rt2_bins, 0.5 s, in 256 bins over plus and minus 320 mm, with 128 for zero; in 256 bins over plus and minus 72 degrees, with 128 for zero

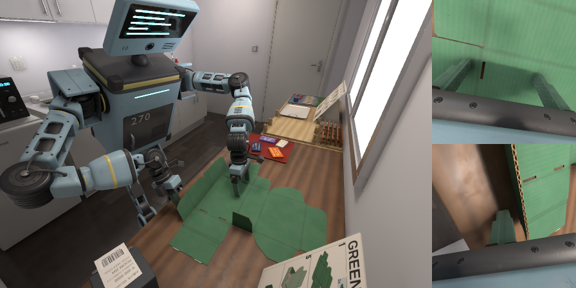R 448 -151 27, 45 11 -89, 88 15 46, 0. L 563 104 16, 18 4 -98, 20 -98 0, 109. Base. Camera 879 -470 586, -55 68 -49, 78 63 0

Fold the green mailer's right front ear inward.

0 130 124 125 128 118 127 254 128 128 128 128 128 128 0 128 128 128
